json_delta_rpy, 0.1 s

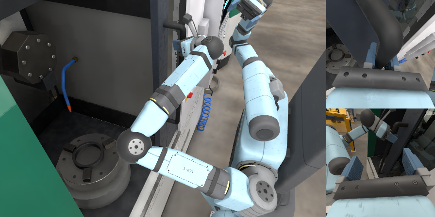R 249 -279 866, 40 91 -6, 86 -35 38, 94. L 436 -80 804, 80 -50 -34, -53 -85 0, 22. Camera 193 711 1277, 26 -66 -71, -93 -37 0

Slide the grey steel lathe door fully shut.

{"left": {"position": {"x": 0.5, "y": 24.7, "z": 0.0}, "rotation": {"roll": 0.0, "pitch": 0.0, "yaw": 2.3}, "grip": 0.00}}
